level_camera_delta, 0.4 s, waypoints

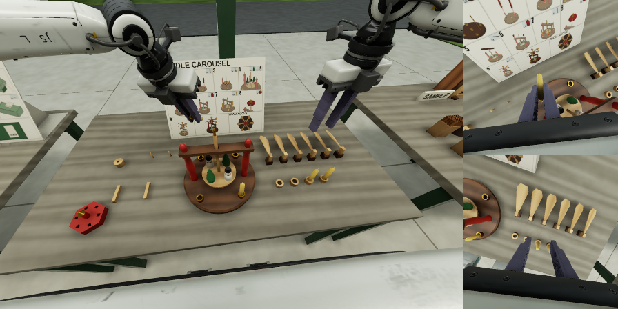R 260 293 342, 0 100 0, 96 0 27, 45. L -118 309 393, 18 93 32, 97 -11 -23, 12. Base. Head -6 52. Camera 502, 0 78 62, 100 0 0

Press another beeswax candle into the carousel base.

R500500500500500500500 L497522487467470506488 B500500500
